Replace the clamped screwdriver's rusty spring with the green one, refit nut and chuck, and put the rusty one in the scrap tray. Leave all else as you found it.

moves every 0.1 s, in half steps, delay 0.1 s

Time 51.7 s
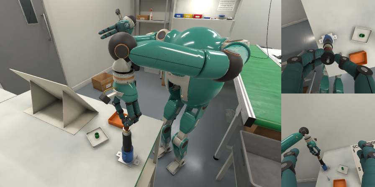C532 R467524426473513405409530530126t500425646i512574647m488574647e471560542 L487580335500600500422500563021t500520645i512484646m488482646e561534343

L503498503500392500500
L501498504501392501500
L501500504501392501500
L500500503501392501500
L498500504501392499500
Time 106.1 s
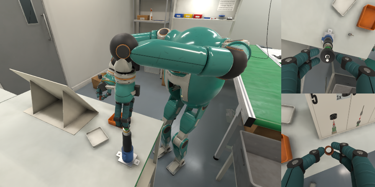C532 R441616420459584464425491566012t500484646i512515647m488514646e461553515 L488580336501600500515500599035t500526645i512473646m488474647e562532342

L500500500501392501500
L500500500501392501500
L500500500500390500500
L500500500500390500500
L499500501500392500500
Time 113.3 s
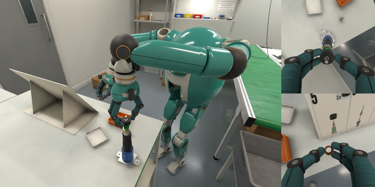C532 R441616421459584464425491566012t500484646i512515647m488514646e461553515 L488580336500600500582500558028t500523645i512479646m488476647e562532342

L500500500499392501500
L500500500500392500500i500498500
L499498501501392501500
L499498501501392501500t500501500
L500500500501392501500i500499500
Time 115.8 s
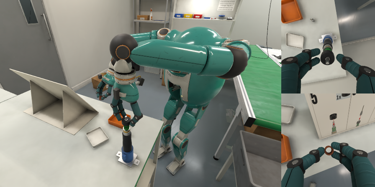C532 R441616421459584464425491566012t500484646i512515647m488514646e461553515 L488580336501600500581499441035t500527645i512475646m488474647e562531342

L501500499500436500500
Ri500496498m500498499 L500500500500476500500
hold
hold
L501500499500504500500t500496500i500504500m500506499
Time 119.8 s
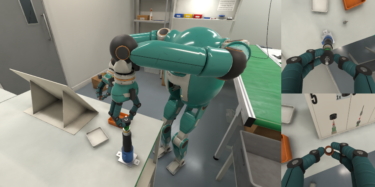C532 R441616421459584464425491566012t500485645i512514646m488514646e461553515 L488581336500600500583500556020t500519645i512483646m488479647e562532342

L504500496499564499500
hold
L503498497500504500500
hold
hold
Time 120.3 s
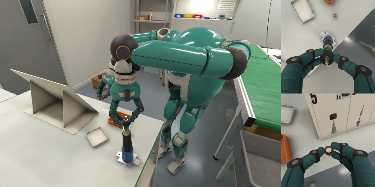C532 R441616421459584464425491566012t500485645i512514646m488514646e461553515 L488581336500600500598500520020t500519645i512483646m488479647e563532342

L503498497499494499500t500492497i500505498m500508497
L503500497499488499500t500497499i500502499m500503499
L502500496500476500500t500501500i500499500m500499500
L502498496500462500500t500502500i500498500m500498500
L503500497500434500500t500503500i500497500m500497500
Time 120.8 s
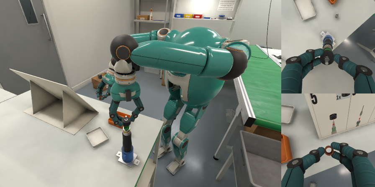C532 R441616421459584464425491566012t500485645i512514646m488514646e461553515 L488581336500600500595500531023t500520645i512482646m488478647e563532342

L501500499500408500500t500504500i500496500m500496500
L500500497501396501500t500505500i500494500m500497500
L500500497501392501500i500494500m500499500
L501500499501394501500
L500500500500394500500i500499500
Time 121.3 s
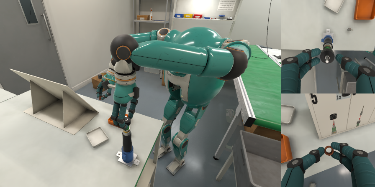C532 R441616420459584464425491566012t500485645i512514646m488514646e461553515 L488581336500600500538500593034t500525645i512475646m488474647e563532342

L500500500500394500500t500501500
L499500501501394501500
L500500500501394501500
L500500500501394501500
L500498500500394500500
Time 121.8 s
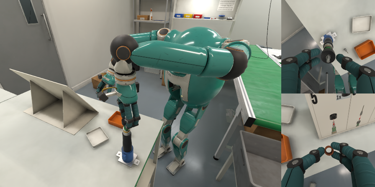C532 R441616420459584464425491566012t500485645i512514646m488514646e461553515 L488581336500600500444500583035t500526645i512474646m488474647e563532342

L500498500500396500500
L500500500500396500500
L500502500501394501500
L501500501501394501500
L501500501501394501500
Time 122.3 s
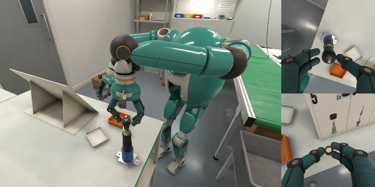C532 R441616420459584464425491566012t500485645i512514646m488514646e461553515 L488581336500600500400500499035t500526645i512474646m488474647e563532342

L500500500500396500500
L500500500500396500500
L500500500501394501500
L500500500501394501500
L500500500503394500500
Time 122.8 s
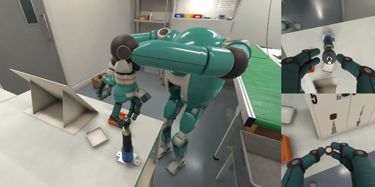C532 R441616421459584464425491566012t500485645i512514646m488514646e461553515 L488581336500600500445500417035t500527645i512474646m488474647e563532342

L500500500501394499500
L500500500500396500500
L500500500500396500500
L500500500501394501500
L500500500501402501500
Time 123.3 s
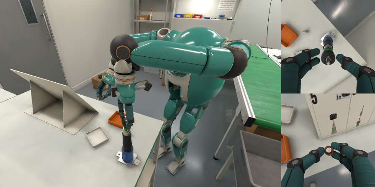C532 R441616421459584464425491566012t500485645i512514646m488514646e461553515 L488581336500600500547500412035t500527645i512474646m488474647e563531342

L500500500500438500500
L500500500500476500500
hold
hold
L500500500500504500500t500497500i500504500m500505499
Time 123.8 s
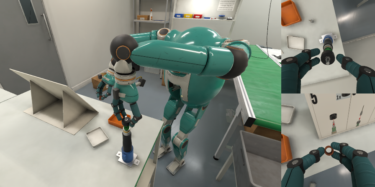C532 R441616421459584464425491566012t500485645i512514646m488514646e461553515 L488581336500600500570500429035t500527645i512474646m488474647e563531342

Lt500496500i500505500m500506499
L500500500500504500500m500505500
L500500500500506500500t500496500i500505500m500504500
L500500500500508500500t500496500i500505500m500504500
L500500500500510500500t500501500m500501500
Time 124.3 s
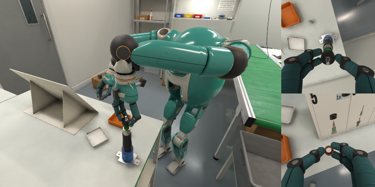C532 R441616420459584464425491566012t500485645i512514646m488514646e461553515 L488581336500600500566500425025t500522645i512481646m488480647e563531342

L500500500500518500500i500505500
L500500500500532500500i500505500
L500500500499562499500i500502500
L501500499499590499500t500496499i500502499m500504499
L501500499500602500500t500491498i500505498m500507498
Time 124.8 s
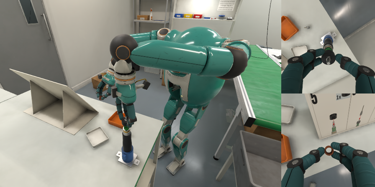C532 R441616421459584464425491566012t500485645i512514646m488514646e461553515 L488581336500600500535500406025t500524645i512484647m488480647e562531342

L500500500500604500500t500487496i500508496m500509497
L499500501499606499500t500492498i500506498m500505498
L500500503499606499500i500506498m500506498
L500500503500606500500t500491497i500506498m500506498
L500500503500606500500t500489497i500507498m500507498
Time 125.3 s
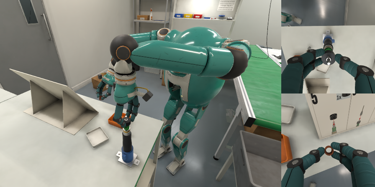C532 R441616420459584464425491566012t500485645i512514646m488514646e461553515 L488581335500600500435500424022t500523645i512485646m488483646e563532342

L498500504500606500500t500488496i500508497m500508498
L500500506499606499500
L500500506499606499500m500507498
L500500506499606499500
L501500507501606499500
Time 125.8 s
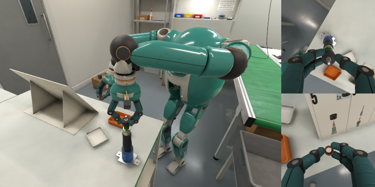C532 R441616420459584464425491566012t500485645i512514646m488514646e461553515 L488581335500600499400500501021t500523645i512486646m488483646e563532342

L501500507501606499500
L504500507499606499500
L504500507499606499500
L504500507500606497500
L505500506500606497500
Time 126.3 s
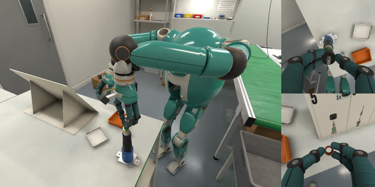C532 R441616420459584464425491566012t500485645i512514646m488514646e461553515 L487581335500600500445500584021t500522645i512485646m488483646e562532342

L507500505499606499500
L507500505499606499500
L508500503499606499500
L507500502500604497500m500509497
L507500499500604497500
